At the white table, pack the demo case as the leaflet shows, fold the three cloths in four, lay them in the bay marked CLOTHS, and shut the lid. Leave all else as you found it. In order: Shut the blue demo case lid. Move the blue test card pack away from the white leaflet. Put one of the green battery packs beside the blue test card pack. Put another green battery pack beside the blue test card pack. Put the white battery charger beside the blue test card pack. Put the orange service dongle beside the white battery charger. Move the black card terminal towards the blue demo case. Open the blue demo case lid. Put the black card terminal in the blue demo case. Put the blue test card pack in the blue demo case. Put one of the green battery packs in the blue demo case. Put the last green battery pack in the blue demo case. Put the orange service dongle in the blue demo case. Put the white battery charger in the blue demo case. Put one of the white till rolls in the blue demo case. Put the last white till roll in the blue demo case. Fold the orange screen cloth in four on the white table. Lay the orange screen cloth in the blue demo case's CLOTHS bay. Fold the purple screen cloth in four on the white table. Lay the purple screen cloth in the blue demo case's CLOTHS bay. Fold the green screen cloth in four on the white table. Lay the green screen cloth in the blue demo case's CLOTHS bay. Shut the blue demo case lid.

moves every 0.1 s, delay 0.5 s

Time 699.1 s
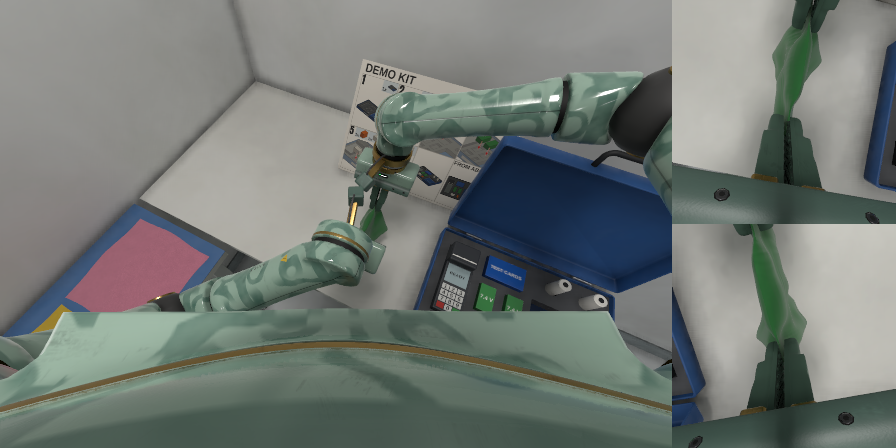C563 R523627324493599485410500544003e589547305 L513626302521588543590500456004e438608261 E500563

hold
hold
hold
L500500500
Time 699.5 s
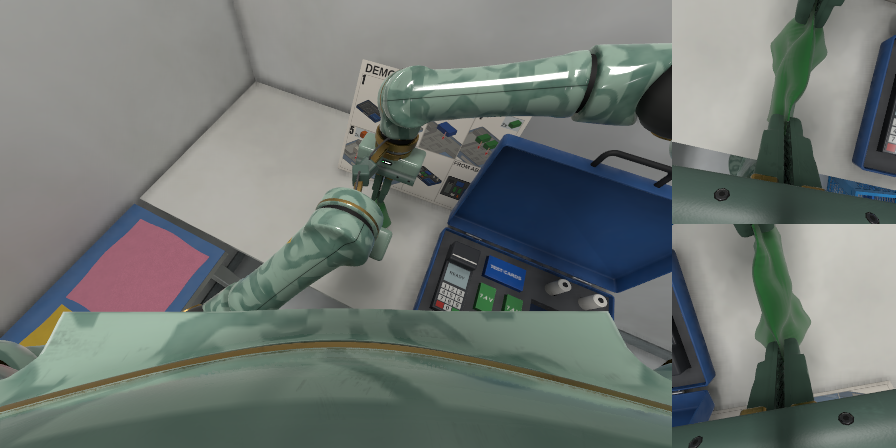C563 R523618324493599485410500544003e591542305 L513617302518592536590499457004e449609257 E500563

hold
hold
hold
hold
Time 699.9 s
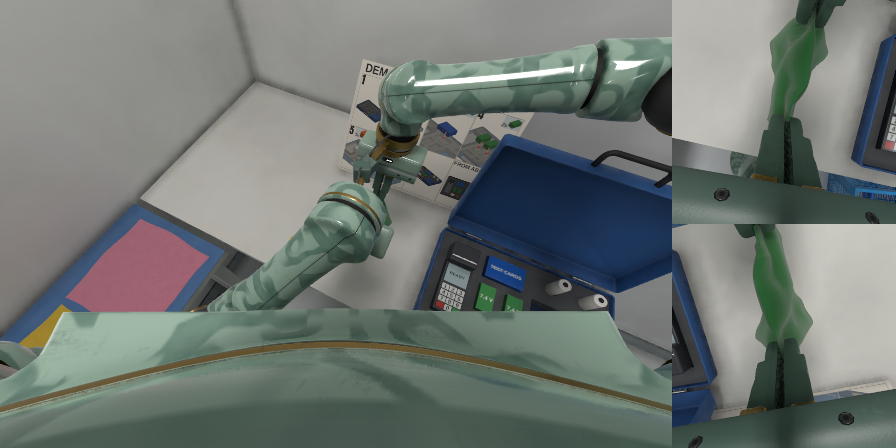C563 R523617323493599485410500544003e591541305 L513616302517592535590500457004e451608256 E500563

hold
hold
hold
hold
